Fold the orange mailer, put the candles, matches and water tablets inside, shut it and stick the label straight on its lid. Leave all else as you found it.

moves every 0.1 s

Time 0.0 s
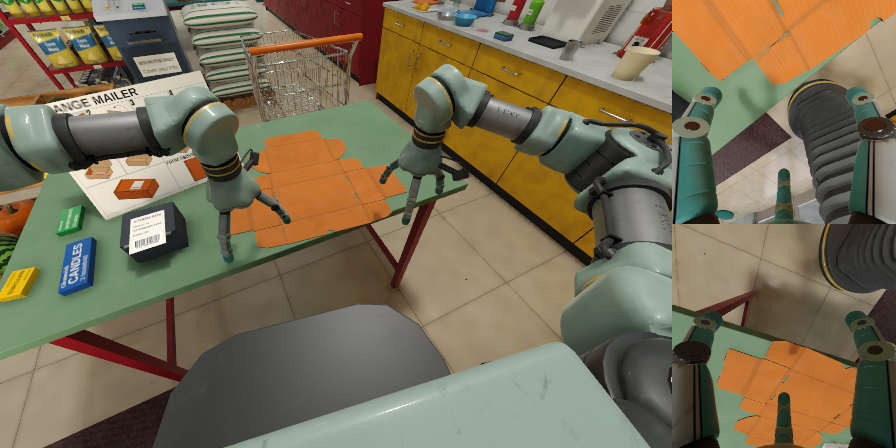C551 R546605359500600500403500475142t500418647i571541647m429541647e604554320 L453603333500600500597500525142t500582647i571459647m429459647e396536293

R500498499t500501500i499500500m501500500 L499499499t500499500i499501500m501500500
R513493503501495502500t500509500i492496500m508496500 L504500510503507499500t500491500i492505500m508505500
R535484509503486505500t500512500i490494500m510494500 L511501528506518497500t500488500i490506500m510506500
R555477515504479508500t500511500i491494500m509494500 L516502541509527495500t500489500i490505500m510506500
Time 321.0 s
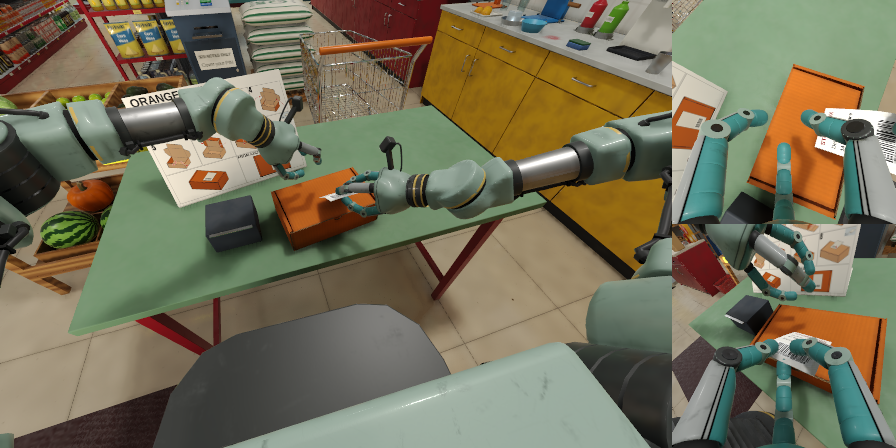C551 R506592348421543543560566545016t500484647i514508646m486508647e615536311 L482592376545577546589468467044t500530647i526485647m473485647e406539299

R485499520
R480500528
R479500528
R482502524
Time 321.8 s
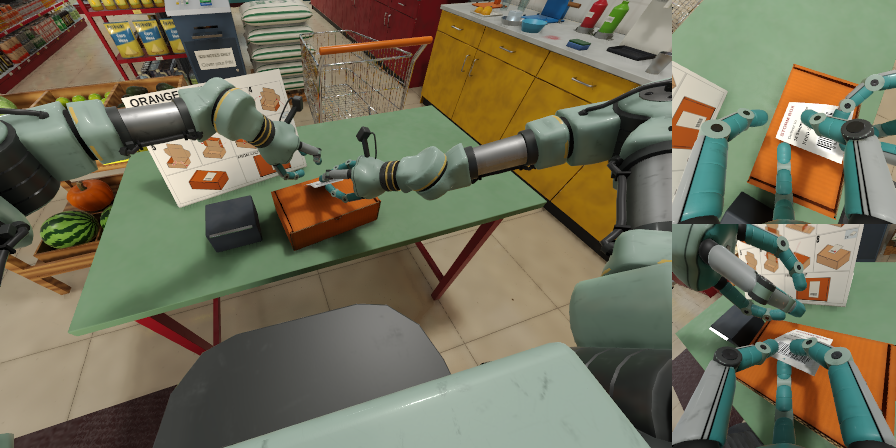C551 R497596362421543543560566545016t500484647i514508646m487508647e604538320 L482592376545577546589468467044t500530647i526485647m473485647e406539299

R502515494
R502515494
R502514494
R501510495
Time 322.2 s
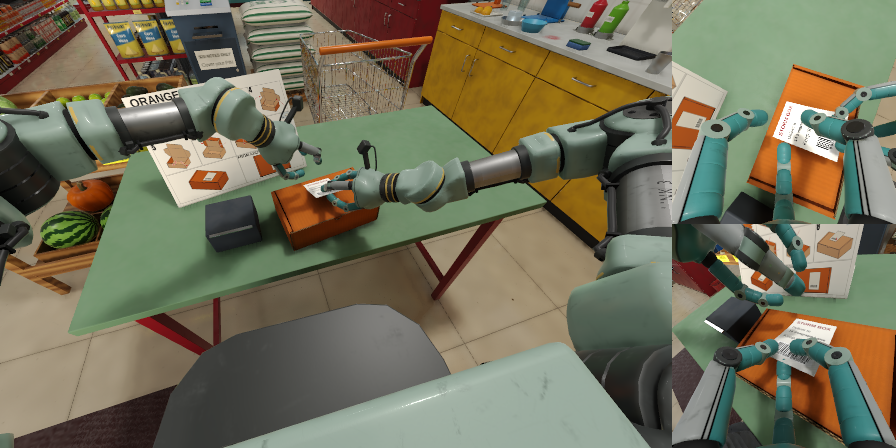C551 R497602360421543543561566545016t500484647i514508646m486508647e605544320 L482592376545577546589468467044t500530647i526485647m473485647e406539299

Rm500501500
hold
hold
R500499496500499500500 L510513507497494503500
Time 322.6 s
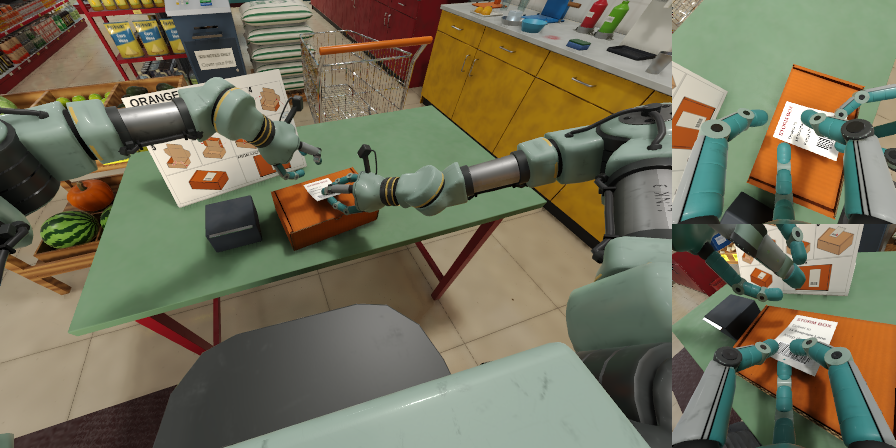C551 R498604360421543543560566545017t500484647i514508646m486509647e605545320 L482592376545577546589468467044t500530647i526485647m473485647e406539299

R501499494500498500500 L520526515493489505500
Rm500499500 L526535518492487507500
L522533516493488506500
L513528509496492504500
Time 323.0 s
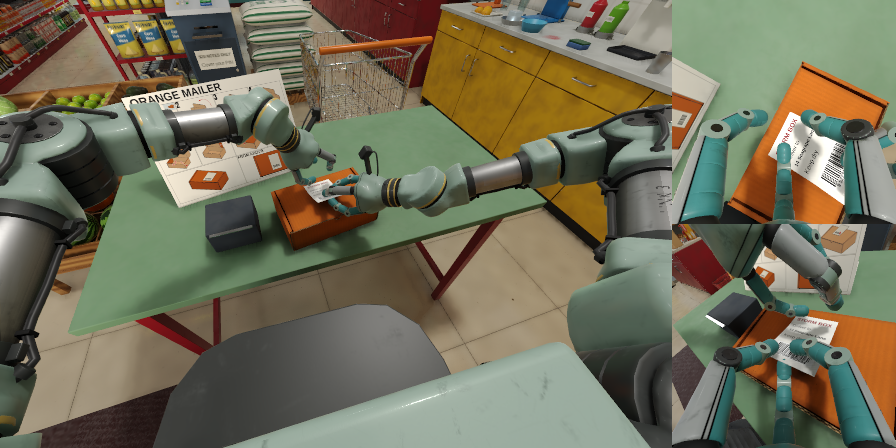C551 R498604359420543542560566546016t500484647i514508646m486508647e605545319 L489603382533584544594472482044t500530647i526485647m473485647e422541306

L505522503
L499513499
Rm500499499 L499505497m499499500
L501495496
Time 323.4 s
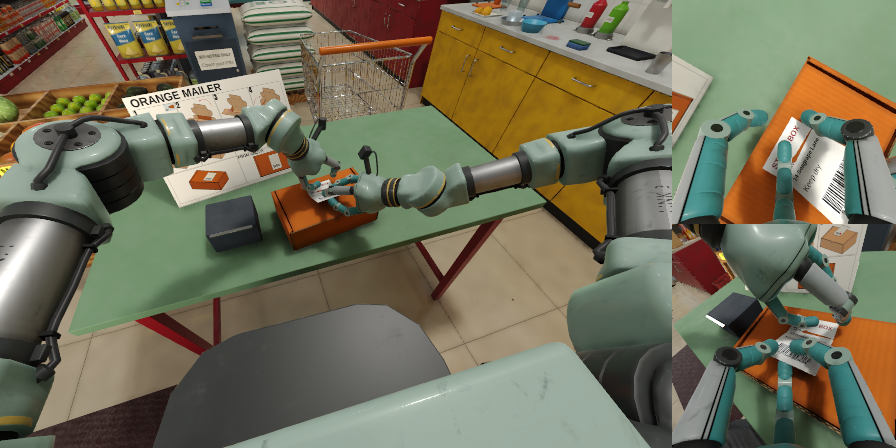C550 R498604359420543542560566546017t500484647i514508646m486510647e605545320 L491609384530585544595473486041t500530647i526485647m478488645e426544307

L503488493m495496502
L506489487m495496502
R499498499 L507497482m498499501
L505507485
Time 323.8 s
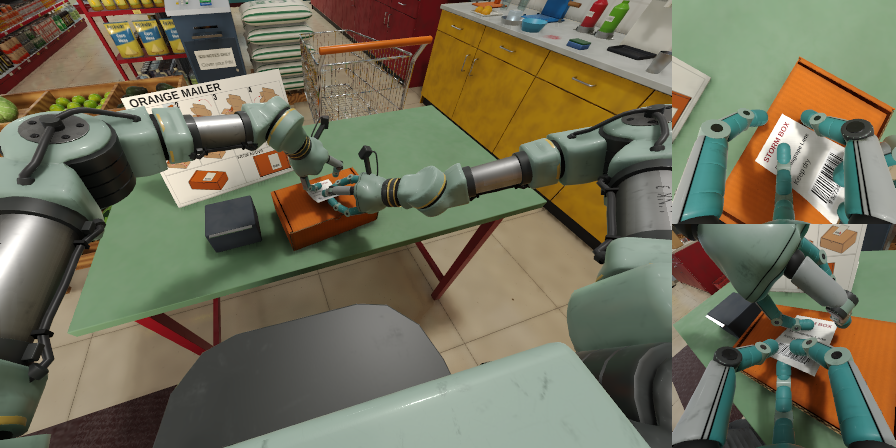C551 R498604359420543542560566546016t500484647i514508646m486508646e605545319 L493607380530585544595473486045t500530647i526485647m473484647e424542306

R498498500m500500501 L501513492m501501500
L499511498
Lm497499501
Lm494497502
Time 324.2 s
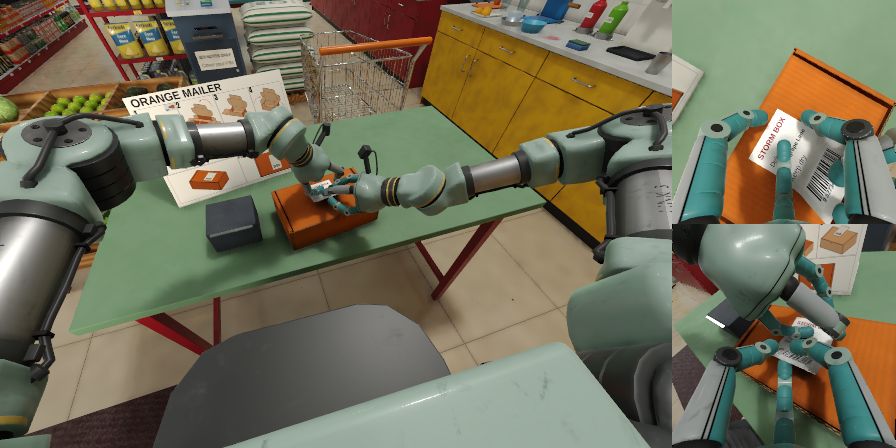C550 R498604359420543542560566546017t500484647i514508646m486509647e605545320 L493609379530585544595473486040t500530647i526485647m479488645e424543307

Rm500498500 Lm492496503
Lm491495503
Rm500497499 Lm490494504
Lm489494504
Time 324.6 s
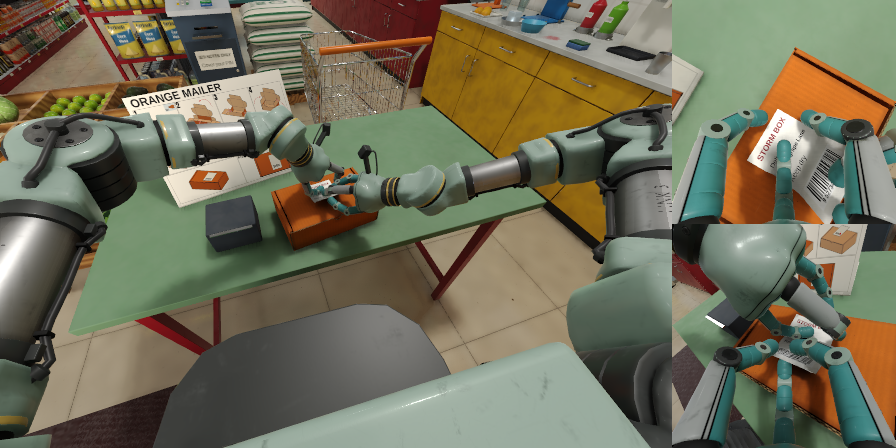C550 R498604359420543542560566546016t500484647i514508646m486509647e605545320 L493609379530585544595474486040t500530647i526485647m479488644e424543307

L500504499m488493504
R500499500 Lm487492504
Rm500499500 Lm486492504
Rm500501500 Lm485492505
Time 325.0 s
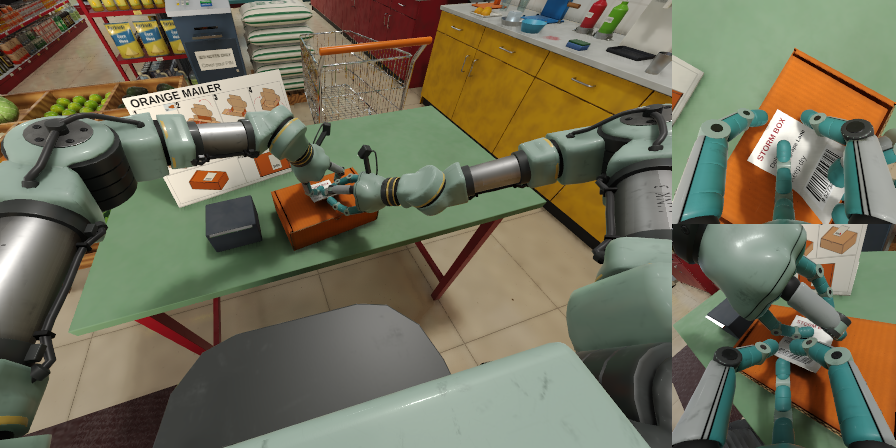C550 R498604360420543542560566546016t500484647i514508646m486507646e605545320 L493609379530585544595474486040t500530647i526485647m479487645e424543307

Lm484491505
R499499499 Lm483491505
Lm482490505
Lm481490505
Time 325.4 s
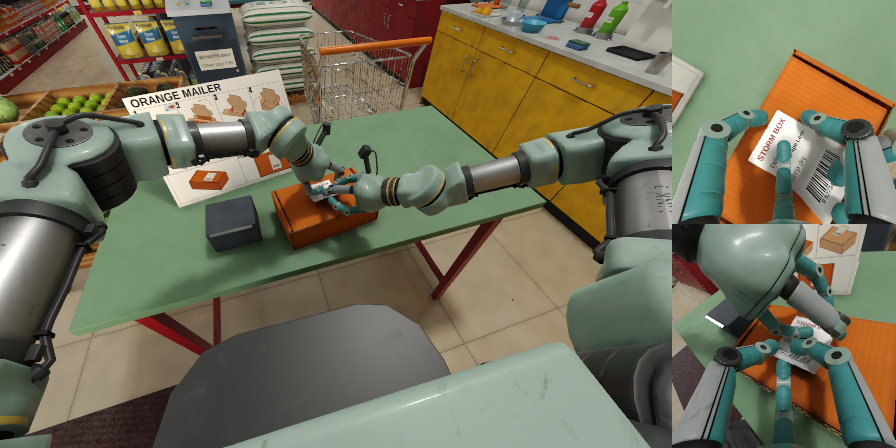C550 R498604360420543542560566546016t500484647i514508646m486508646e605545320 L493609379530585544595474486041t500530647i526485647m478487645e424543307

Lm481490505
Lm480489504
Lm479489504
L499506498
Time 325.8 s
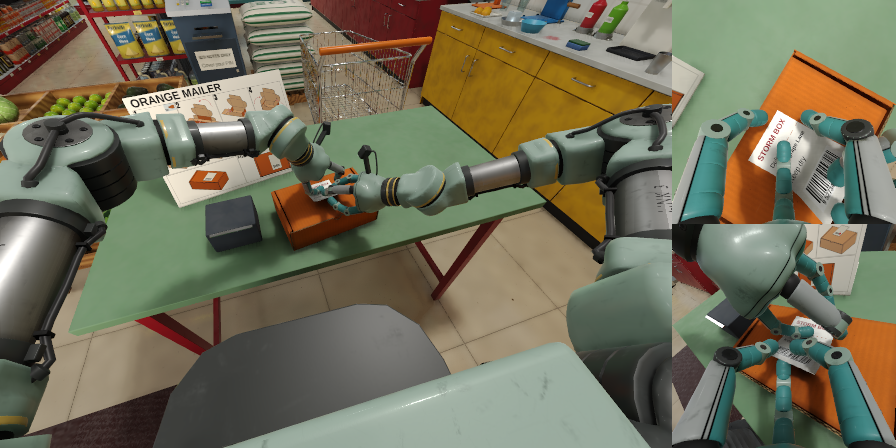C550 R498604360420543542560566546016t500484647i514508646m486508646e605545320 L493609379530585544595473486041t500530647i526485647m477487646e424543307

R500499497 Lm478488504
R501499495 Lm477488504
R503498493
R503498493 Lm476487504
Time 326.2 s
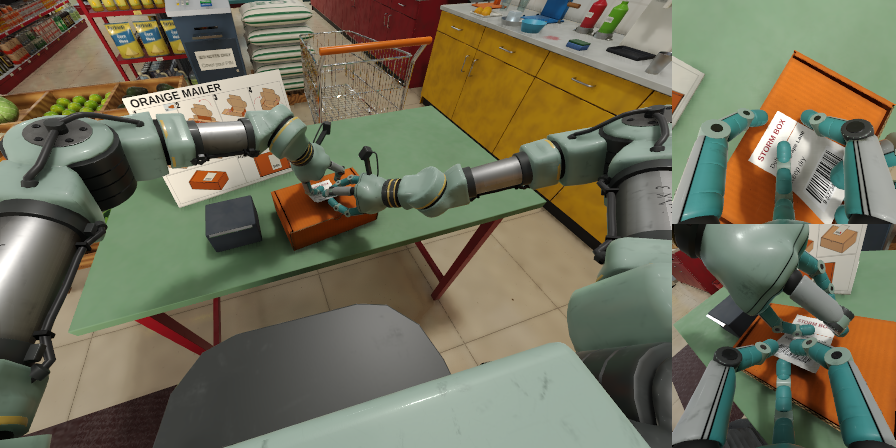C550 R498604358420543542560566546016t500484647i514508646m486508646e606545320 L493609379530584544595473486042t500530647i526485647m477486646e424543307

R502498493 Lm476487504
R502498493e504504497 Lm475487504
hold
Lm474486504
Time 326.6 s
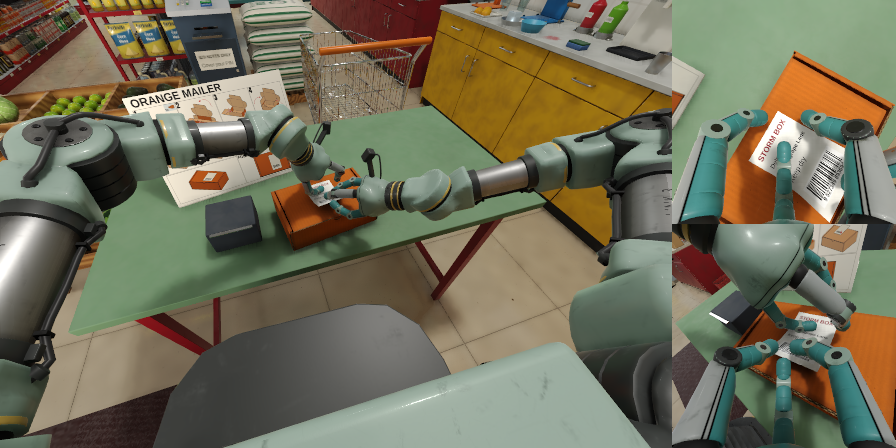C550 R499604356420543542560566546016t500484647i514508646m486508646e607546318 L493609379530584544595473486042t500530647i526485647m476486646e424543307

R499499498
hold
Lm474486503
Rt500499500m499501500 Lm473485503
R506496494500499500500t500491500i508505500m492505500
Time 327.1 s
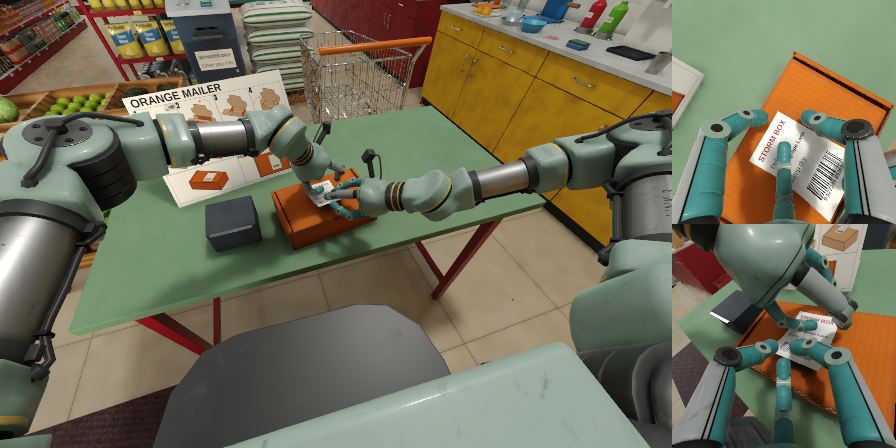C550 R499604356420543542560566546017t500484647i514508646m486508646e607546318 L493608379530584544595473486043t500530647i526485647m475486646e424543307

R517491486500498500500t500483500i515509500m485509500 Lm473485503
R531485488500494500500t500481500i517510500m483510500 L498501497
R542480498500489500500m488507500 L499490497m473484503
R549477510500485500500 L503485487m473484503
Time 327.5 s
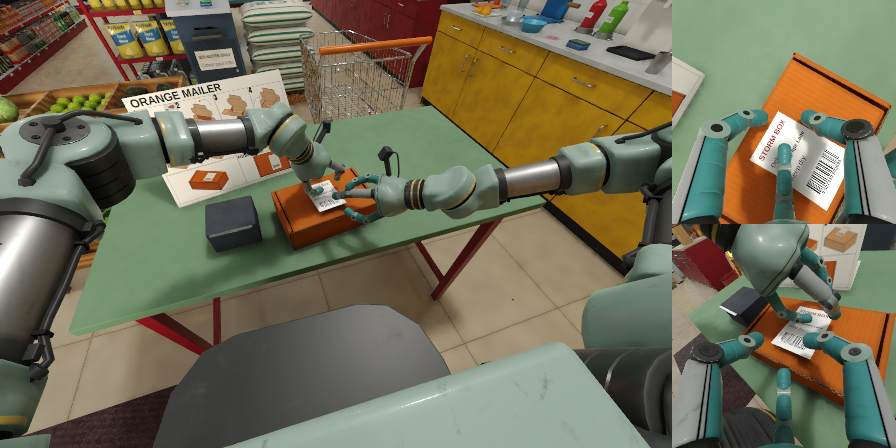C550 R509599353417543536556566550055t500464647i530517646m470517646e617542310 L493607379530585544595473486048t500530647i526485647m469483648e424542307

R551476515500483500500 L511489472m479488502
R551476516500483500500e519499477 L513499468m489494500
R551476516500483499500e515508482 L509509478m496499500
R541482512500487499500e507510492 L503516491m502503500
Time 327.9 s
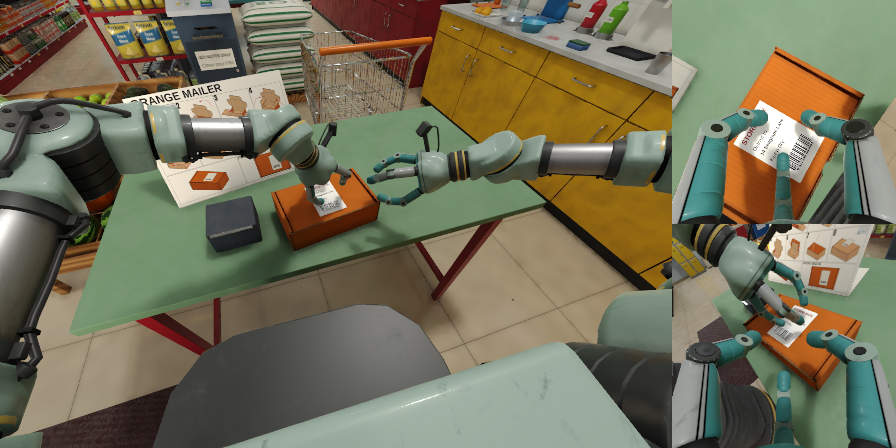C551 R525592357412542521546566560059t500462647i532519646m467519646e625541299 L497605371530584544595474486058t500530647i526485647m456473650e422538306

R523490506500492499500e502507498 L500521497m504505500
Re498502503 L501520499m503507500
Lm500505501
L501503501m495502502
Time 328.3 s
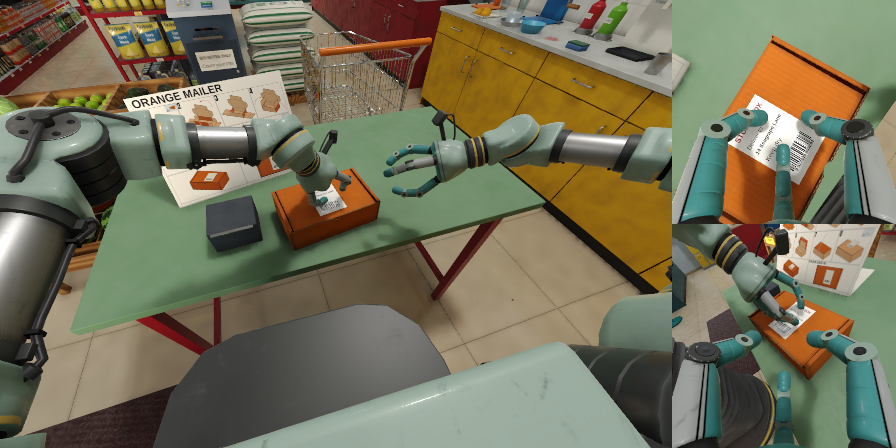C550 R534589360411543512540565564059t500462647i532519646m467519646e626542299 L497609370529585544596474486044t500530647i526485647m474484645e423541307

L501488500
L505482492
L510483479m496499502
L510495475m504500499e501491499
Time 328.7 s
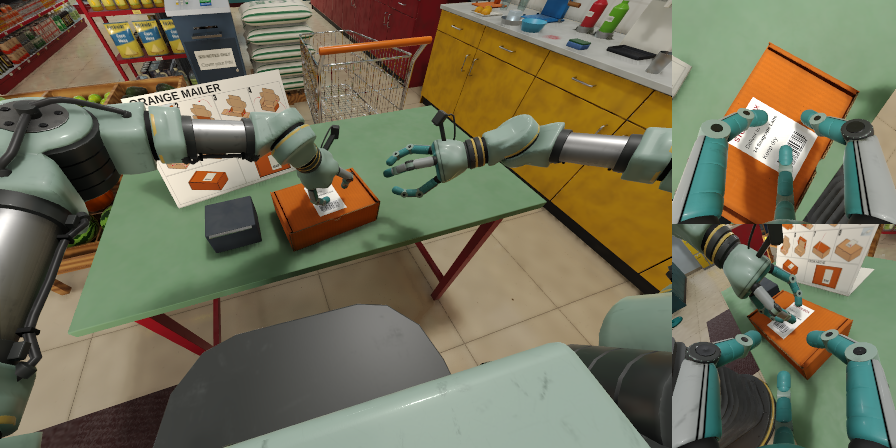C551 R534589360411543512540566564059t500462647i532519646m467519646e626542298 L499605367530585544595473486048t500530647i526485647m467484648e422537305

L506507483m506501498
L501516493m506501498
L500519498
L499514500
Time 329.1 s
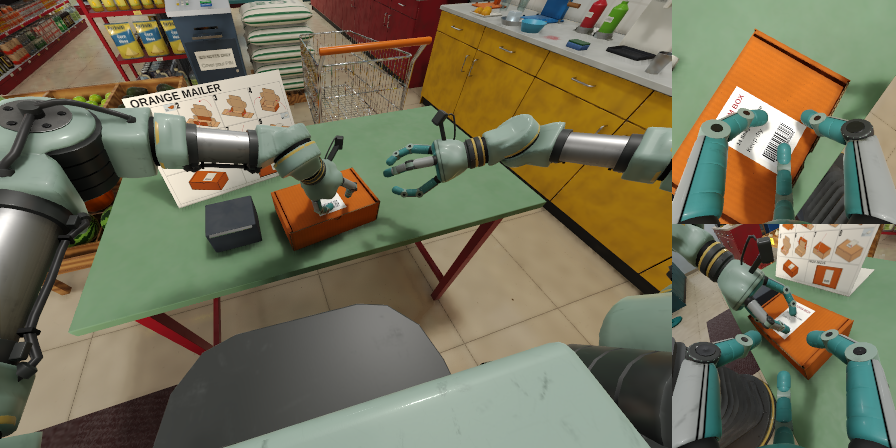C551 R534589360411543512540565564059t500462647i532519646m467519646e626542298 L500609363530585544595473486043t500530647i526485647m475486646e423538306

hold
Lm495497503
Lm493496503
Lm492495504
Lm491494504
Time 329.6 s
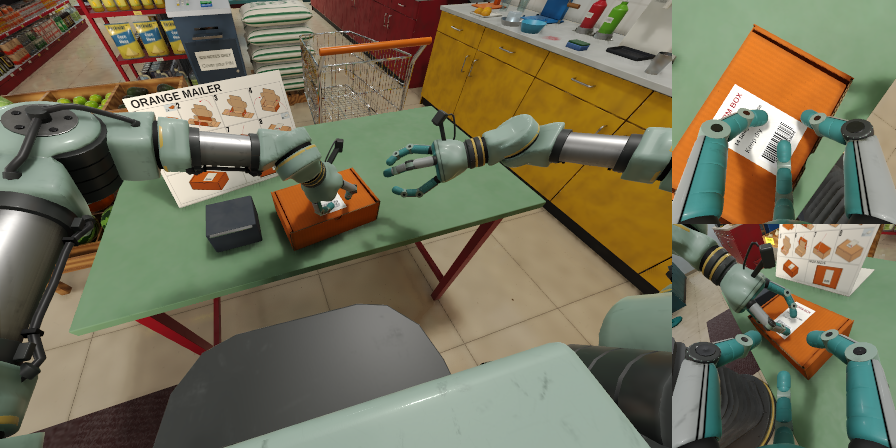C550 R534589360411543512540565564059t500462647i532519646m467519646e626542299 L500610364530585544595473486040t500530647i526485647m479488644e423539307

Lm490494505
Li501499500m488493505
L499497499t500509500i508495500m479488504
L499486499t500511500i510494500m475485503
L493476496m473484502
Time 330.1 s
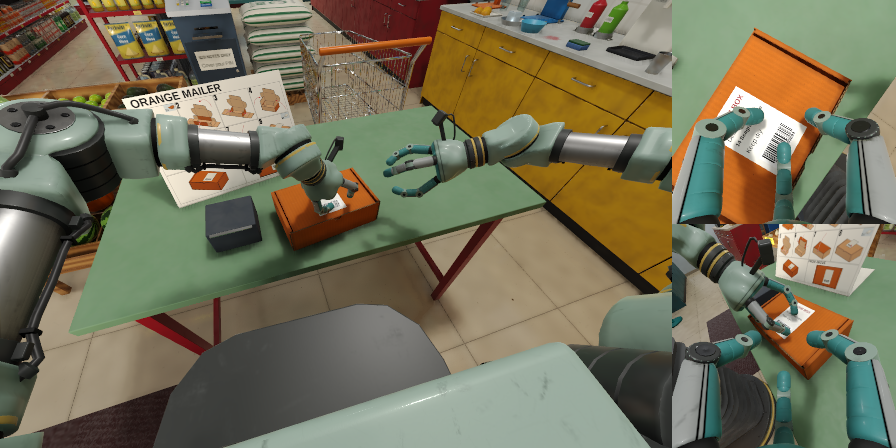C551 R534589360411543512540565564059t500462647i532519646m467519646e626542298 L500608363530585544595473486056t500538647i532482647m471483647e423538306

L484470490m478487500
L473469483m493496499
L464470478m508505499
L459473475m512507499
